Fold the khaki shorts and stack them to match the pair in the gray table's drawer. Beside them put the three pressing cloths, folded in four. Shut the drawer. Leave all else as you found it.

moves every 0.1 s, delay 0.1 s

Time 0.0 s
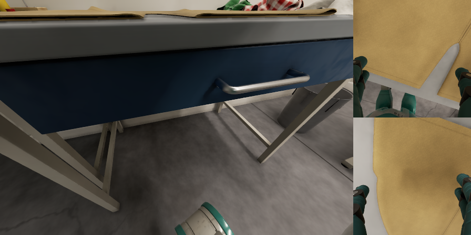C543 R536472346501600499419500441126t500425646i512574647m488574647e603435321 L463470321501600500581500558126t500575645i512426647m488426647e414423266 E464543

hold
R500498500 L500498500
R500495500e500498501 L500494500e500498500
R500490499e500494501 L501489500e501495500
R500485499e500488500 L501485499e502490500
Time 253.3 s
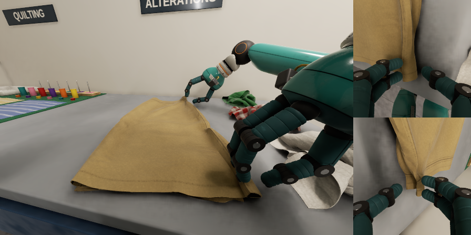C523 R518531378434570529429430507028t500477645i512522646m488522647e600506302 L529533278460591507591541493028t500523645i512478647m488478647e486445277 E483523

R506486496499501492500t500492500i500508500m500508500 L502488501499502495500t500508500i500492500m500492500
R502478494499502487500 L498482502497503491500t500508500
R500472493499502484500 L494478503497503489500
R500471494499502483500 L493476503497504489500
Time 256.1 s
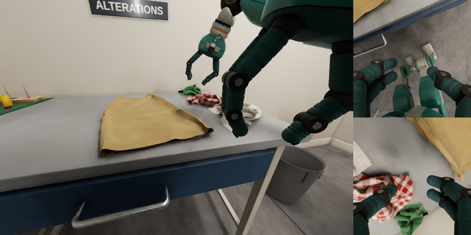C523 R521511373468590530408463513044t500469645i512530646m488530647e595487312 L527516280485599503597515482044t500531645i512470647m488470647e464435282 E483523

B492517477
B494512485
B497506492
hold
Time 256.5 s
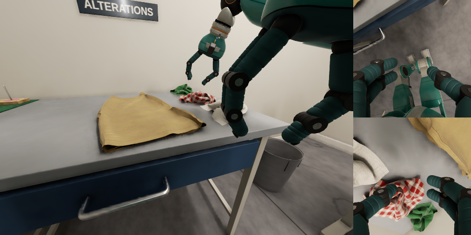C523 R521511373468590530408463513044t500469645i512530646m488530647e595487314 L527516280485599503597515482044t500531645i512470647m488470647e465435283 E483523

hold
hold
hold
hold
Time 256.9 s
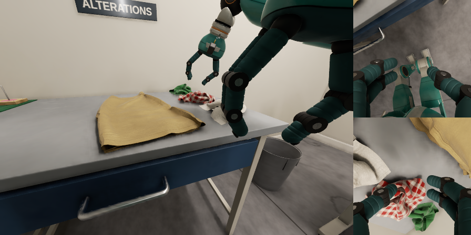C523 R521512373468590530408463513044t500469645i512530646m488530647e594487314 L527516280485599503597515482044t500531645i512470647m488470647e464435283 E483523

E508500
E530500
E555500
E567500
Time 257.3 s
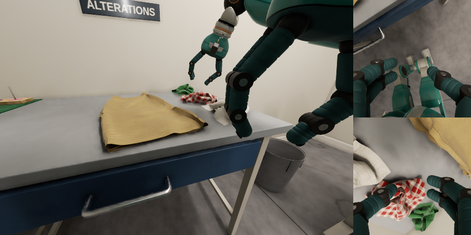C523 R531512371470590532409463519044t500469645i512530646m488530647e600487307 L531516278485599504596515475044t500531645i512470647m488470647e468435285 E487523

E557500
hold
hold
hold
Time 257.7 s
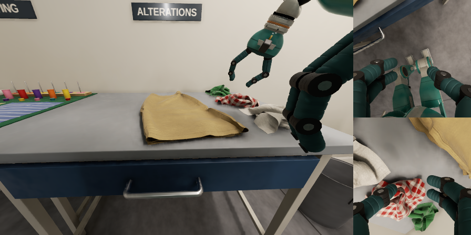C523 R562512361478590537415463539044t500469645i512530646m488530647e615487283 L541516271487599507588515454044t500531645i512470647m488470647e482435291 E499523

hold
hold
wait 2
R497500500500493498500t500491500i500509500m500509500 L490498511500494499500t500508500i500491500m500492500
R493500500500487496500t500486500i500514500m500514500 L481496521500487497500t500514500i500486500m500486500
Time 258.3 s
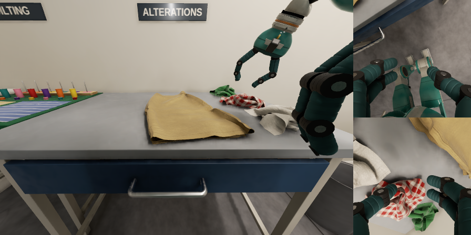C523 R563512361478590537415464538044t500469645i512530646m488530647e615486283 L541516271487599507588515454044t500531645i512470647m488470647e480435292 E500523

R491501500500485496500 L476495525499485496500i500487500
R491501500500484496500 L476496525499485497500
R492500500500484496500 L478496525499485497500
R493501500500484496500 L478495525500485497500
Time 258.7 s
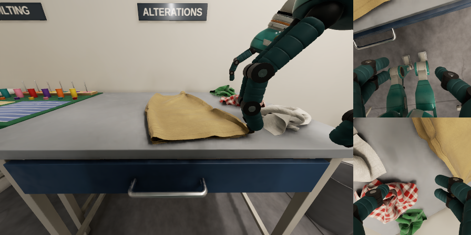C523 R559512360476592531406470515071t500455645i512543647m488543647e613485285 L530514283491600503597509478071t500545645i512457647m488457647e466433298 E500523

R493501500500485496500 L477495525500485497500
R492500500500485496500 L477495525500485497500
R491500500500484495500 L477496524499485497500
R492501500500484495500 L478496524499485497500
